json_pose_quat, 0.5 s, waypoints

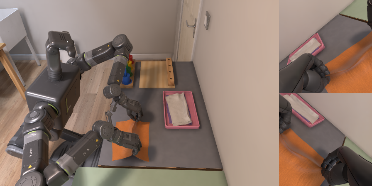R 496 -212 65, 1 6 -100, 97 23 2, 0, tips 15 46 121, 21 59 125, 4 57 124, -13 54 122, -27 56 109. L 482 -24 51, 3 -2 -100, -100 -7 -3, 0, tips 16 -44 122, 21 -58 125, 3 -57 125, -12 -53 122, -27 -54 109. Base. Camera 633 -726 891, -12 73 -67, 99 14 -4
{"right": {"position": [0.496, -0.212, 0.065], "rotation": [0.015, -0.620, -0.784, -0.025], "gripper": 0.000, "thumb": [0.015, 0.046, 0.121], "index": [0.021, 0.059, 0.125], "middle": [0.004, 0.057, 0.124], "ring": [-0.013, 0.054, 0.122], "little": [-0.027, 0.056, 0.109]}, "left": {"position": [0.482, -0.024, 0.051], "rotation": [0.003, -0.732, 0.681, -0.021], "gripper": 0.000, "thumb": [0.016, -0.044, 0.122], "index": [0.021, -0.058, 0.125], "middle": [0.003, -0.057, 0.125], "ring": [-0.012, -0.053, 0.122], "little": [-0.027, -0.054, 0.109]}, "base": [0.000, 0.000, 0.000]}

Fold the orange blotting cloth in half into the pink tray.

{"right": {"position": [0.496, -0.213, 0.080], "rotation": [0.013, -0.623, -0.782, -0.023], "thumb": [0.019, 0.068, 0.110], "index": [0.020, 0.043, 0.119], "middle": [0.004, 0.052, 0.121], "little": [-0.027, 0.055, 0.109]}, "left": {"position": [0.483, -0.021, 0.077], "rotation": [-0.003, -0.711, 0.703, -0.016], "thumb": [0.019, -0.068, 0.109], "index": [0.020, -0.041, 0.118], "middle": [0.004, -0.049, 0.121], "ring": [-0.012, -0.052, 0.122], "little": [-0.027, -0.053, 0.109]}}
